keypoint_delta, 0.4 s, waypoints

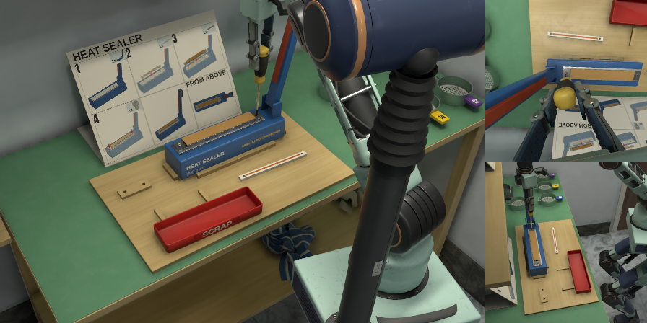R 57 789 1267, 1 100 0, -63 1 -78, 31. Camera 1806, 1 66 75, 100 -2 0

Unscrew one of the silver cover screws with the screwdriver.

R499504503472500479528500518
